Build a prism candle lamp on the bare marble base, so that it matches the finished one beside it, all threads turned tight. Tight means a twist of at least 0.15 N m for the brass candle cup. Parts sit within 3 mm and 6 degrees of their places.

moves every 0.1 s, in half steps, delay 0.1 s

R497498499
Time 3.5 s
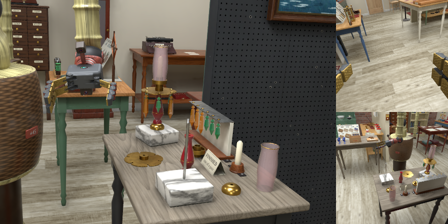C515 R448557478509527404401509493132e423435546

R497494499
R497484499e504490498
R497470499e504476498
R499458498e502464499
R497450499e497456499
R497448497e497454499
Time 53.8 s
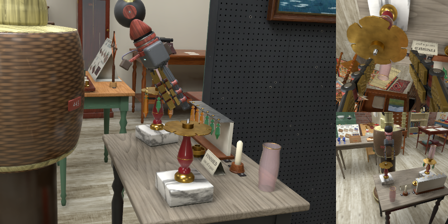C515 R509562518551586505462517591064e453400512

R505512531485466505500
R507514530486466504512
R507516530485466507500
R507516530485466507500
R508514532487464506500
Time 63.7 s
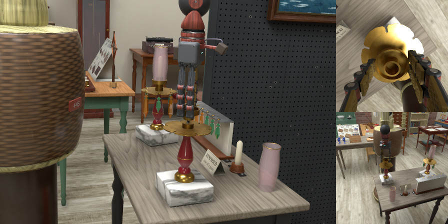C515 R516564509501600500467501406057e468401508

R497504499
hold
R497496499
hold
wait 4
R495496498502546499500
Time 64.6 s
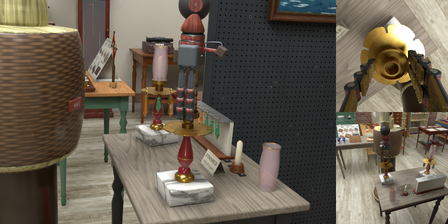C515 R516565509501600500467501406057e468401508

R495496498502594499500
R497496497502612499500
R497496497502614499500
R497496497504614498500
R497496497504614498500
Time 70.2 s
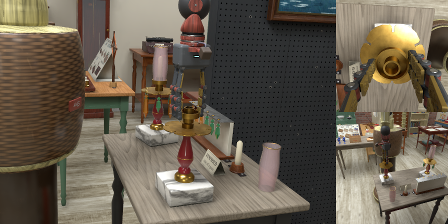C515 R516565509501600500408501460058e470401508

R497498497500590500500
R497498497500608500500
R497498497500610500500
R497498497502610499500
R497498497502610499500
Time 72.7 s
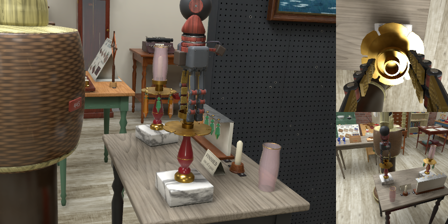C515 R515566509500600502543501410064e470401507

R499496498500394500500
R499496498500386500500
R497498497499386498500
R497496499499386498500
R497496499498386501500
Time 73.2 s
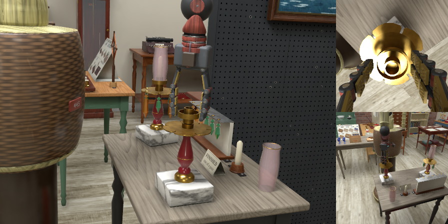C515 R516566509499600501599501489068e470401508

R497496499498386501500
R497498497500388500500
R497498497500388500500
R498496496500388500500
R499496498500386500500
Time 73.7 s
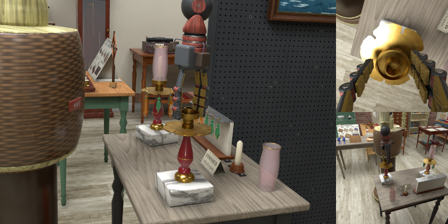C515 R516566509498600499560502580068e471401508

R497496499500386500500
R497498499499386498500
R497496499499388498500
R497496499500388500500
R497496499500386500500
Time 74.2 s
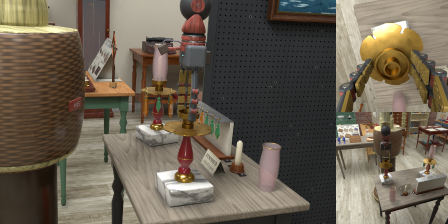C515 R516565509500600499461501592068e471401509

R497498497498386501500
R497498497497388499500
R497498499499388498500
R497496499500386500500
R497496499500386500485
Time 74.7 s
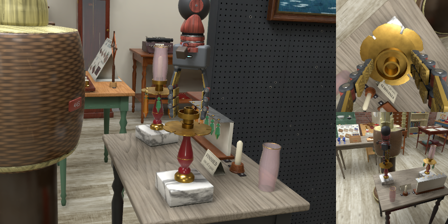C515 R516566509501600499401501512068e471400508

R499496498500388500500
R497496499500394500500
R497496499500432500500
hold
hold
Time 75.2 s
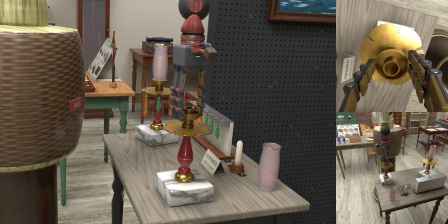C515 R516565509501600500417501444058e471400508

hold
R497498497500500500500
R497498497500500500493
R497498497500500500504
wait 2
R497498497500542500500
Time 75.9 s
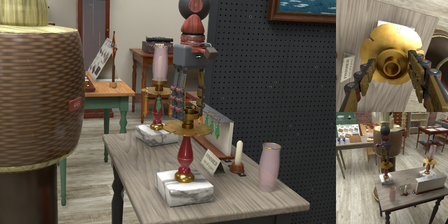C515 R516565509501600500417501444058e471400508

R497498497500586500500
R497498497500606500500
R497498497500606500500
R497498497502604499500
R497498497502606499500
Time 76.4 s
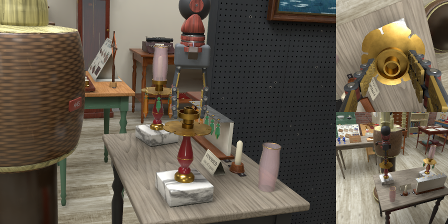C515 R516565509501600499402501518058e471400508

R497498497500606500500
R497498497500606500500
R495498498500606500500
R495498498500606500500
R495498498500604500500
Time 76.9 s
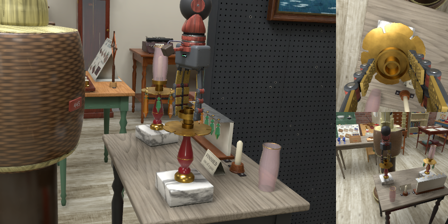C515 R516566509500600498451501587058e471401509

R495498498502604499500
R495498498502606499500
R495498498502606499500
R495498498502606499500
R495498498502606499500
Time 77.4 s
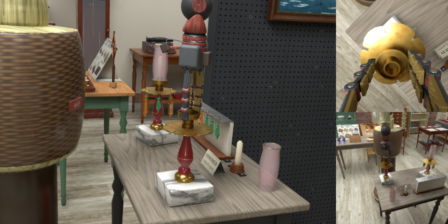C515 R516566509499600499552502586058e471401508

R495498498502606499500
R495498498502606499500
R495498498502606499500
R495498498502606499500
R495498498501606497500
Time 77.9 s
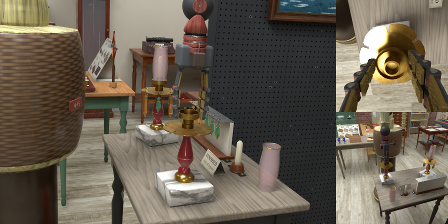C515 R516566509498600501600502506058e471401508

R495498498501604497500
R495498498499604498500
R495498498499606498510
R495498498500606500500
R495498498500592500500
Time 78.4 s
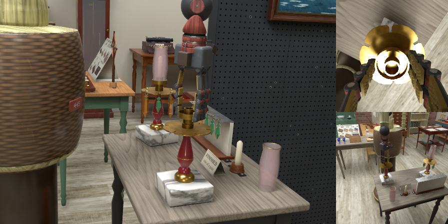C515 R516566509499600502569502428058e471401507

R495498498500516500500
R500496500499434498500
R500496500499394498500
R500496500500386500500
R499496498498386501500
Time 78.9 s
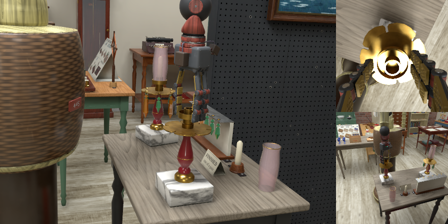C515 R515566509500600502573501432068e471401507

R497496499500386500500
R495496498500388500500
R497496497500388500500
R497498497500386500500
R497498499500386500500
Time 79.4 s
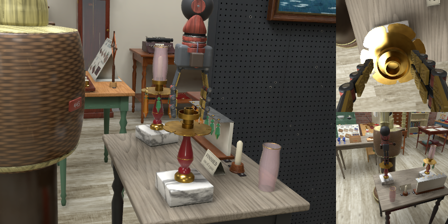C515 R516566509498600500596502529068e471401508

R497498499499388498500
R499496498499388498500
R497496497500386500500
R497496497498386501500
R497498499498388501500
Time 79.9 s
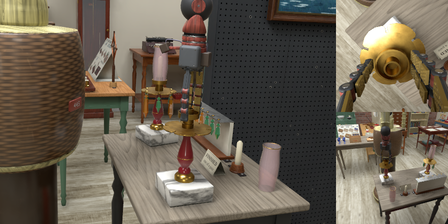C515 R516566509499600499522501597068e471401508

R500496500500388500500
R499496498500386500500
R497496497499386498500
R497498497499386498500
R497498499500388500485
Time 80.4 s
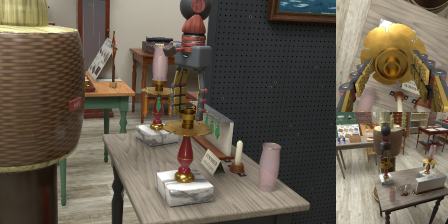C515 R516566509501600498420502560068e472400509

R497498499500388500500
R497496499500394500500
R497496499500432500500
hold
hold
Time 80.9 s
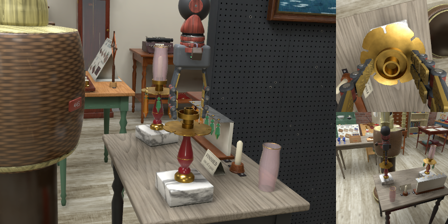C515 R516566509501600500401501483061e472400508

hold
hold
R495498498500500500493
R497498497500500500504
Re477516502
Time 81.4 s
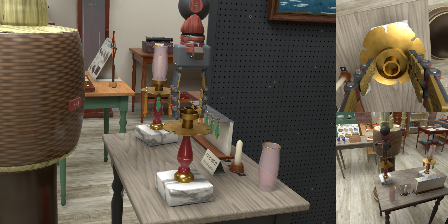C515 R516566509501600499401501483058e472400508

Re477516502
hold
hold
R496498500500540500500
R496498500500582500500
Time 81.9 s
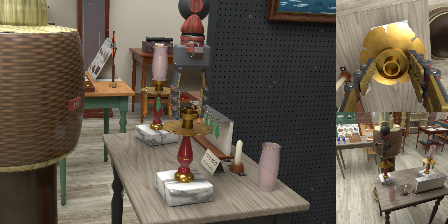C515 R516566509501600499401501486058e471401508

R495498498500600500500
R497498497502600499500
R497498497502600499500
R497498497500600500500
R497498497500600500500
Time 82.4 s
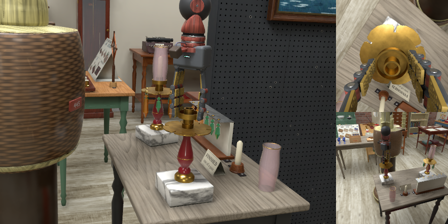C515 R516566509500600498428501569058e471401509

R497498497500600500500
R497498497502600499500
R497498497502600499500
R497498497502600499500
R497498497502600499500
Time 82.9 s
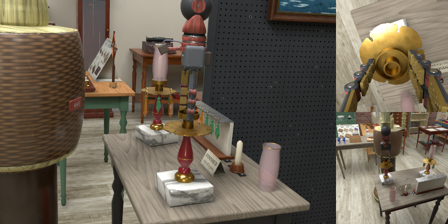C515 R516566509499600498511502599058e471402509

R497498497502600499500
R497498497502600499500
R497498497502600499500
R497498497502598499500
R495498498501588497500
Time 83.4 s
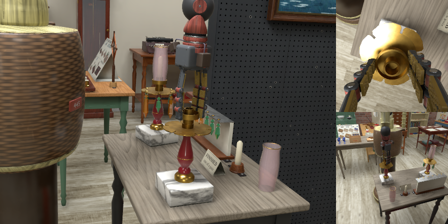C515 R516566509498600500586502551058e471402508

R495498498501580497500
R495498498501574497500
R495498498501574497500
R495498498501574497500
R495498498499574498500
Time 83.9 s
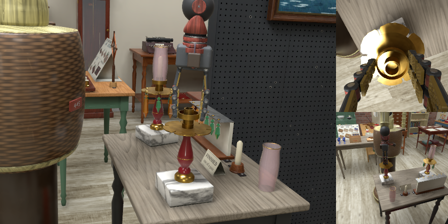C515 R516566509498600501598502481058e471402507

R495498498499572498500
R495498498499572498500
R495498498500574500500
R495498498500574500500
R495498498500574500500
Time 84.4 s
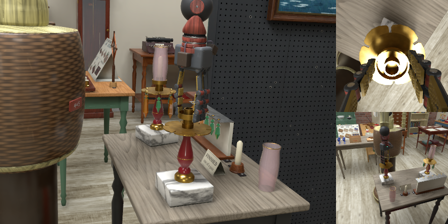C515 R516566509499600502570502428058e471401507

R495498498500568500500
R495498498500544500500
R497496499500498500500
hold
hold
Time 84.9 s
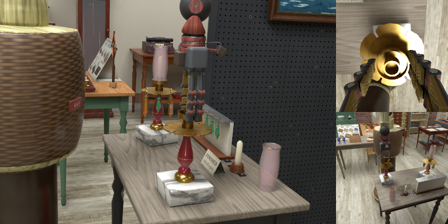C515 R516566509500600502535502406058e471401507

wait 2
R497496499500504500500
R497496499500510500500
R497496499500516500500
R497496499500516500500
R497496499500512500500
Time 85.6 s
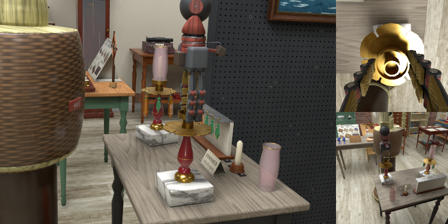C515 R516566509500600502531502405058e471401507

hold
hold
R497496499500502500513
hold
hold
hold
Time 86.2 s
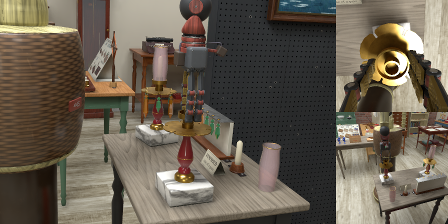C515 R516566509500600502528502404059e471401507

hold
hold
hold
hold
R497476497500500500505
R497454497
